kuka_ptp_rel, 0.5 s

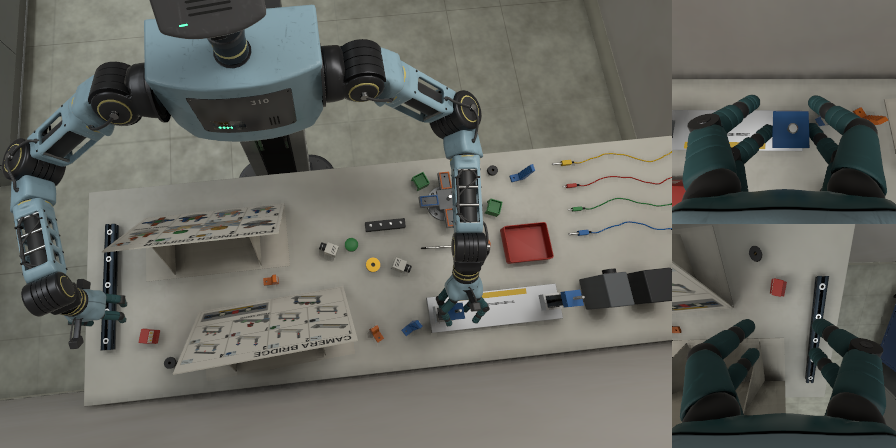R joints 19 61 -14 104 62 -96 110, 462 -398 242, 12 -1 -99, -1 -100 1, 59, tips 19 -38 131, 19 37 131, -19 38 131, -19 -37 131. L joints 4 56 -9 92 49 -48 99, 557 449 176, 64 2 -77, -1 -100 -2, 49, tips 18 33 131, 19 -33 131, -19 -18 129, -19 34 133. Torso joints 841. Base. Camera 564 125 1315, -23 3 -97, 11 99 1

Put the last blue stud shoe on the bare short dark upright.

R: PTP_REL {A1 0.14, A2 -0.09, A3 -0.10, A4 -0.08, A5 -0.07, A6 -0.06, A7 -0.01}
L: PTP_REL {A1 0.29, A2 -0.74, A3 -0.49, A4 -1.11, A5 -0.27, A6 0.71, A7 -0.62}
